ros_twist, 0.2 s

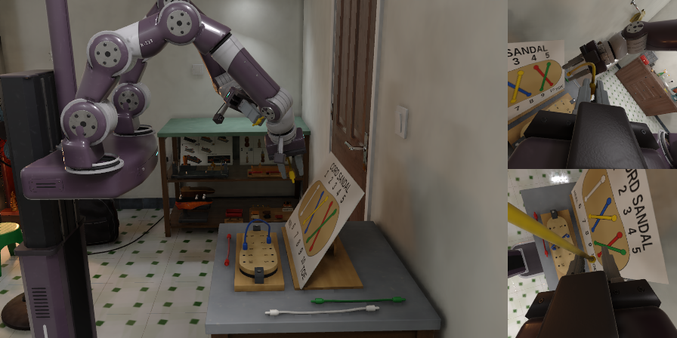R 532 -58 1096, 22 47 -86, 97 -7 21, 34. L 443 24 1221, 43 -83 -35, -71 -55 43, 12. Base. Camera 428 -1221 1433, 0 96 -27, 100 -1 -1

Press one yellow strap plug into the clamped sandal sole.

right_twist: {linear: {x: 0.000, y: 0.000, z: 0.000}, angular: {x: 0.00, y: 0.00, z: 0.00}}
right_gripper: {position: 0.034}
left_twist: {linear: {x: 0.000, y: 0.000, z: 0.000}, angular: {x: 0.00, y: 0.00, z: 0.00}}
left_gripper: {position: 0.000}
cmd_vel: {linear: {x: 0.000, y: 0.000}, angular: {z: 0.00}}
